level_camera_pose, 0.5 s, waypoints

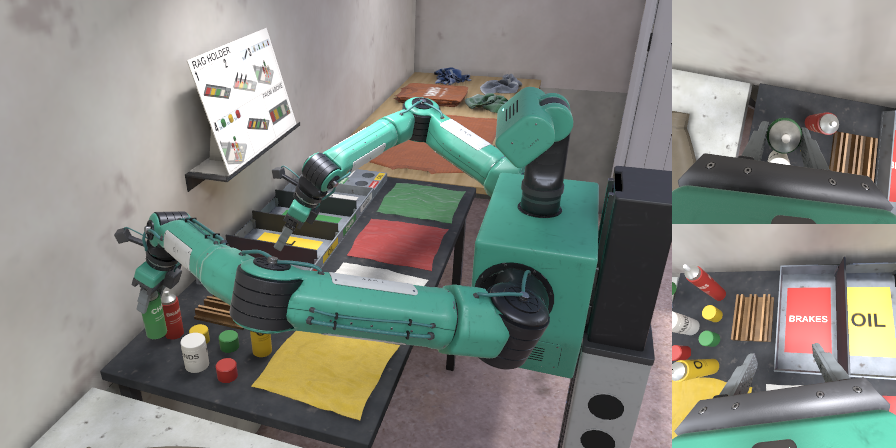R -156 746 1340, -50 86 8, 16 1 99, 80. L -429 755 1088, -39 91 14, 35 0 94, 44. Base. Camera 922, -1 47 88, 100 3 0
R461687585450586508516501599080 L393689522461591514535500594044 B500500500

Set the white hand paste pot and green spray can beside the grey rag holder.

L403679504461591514535500594040
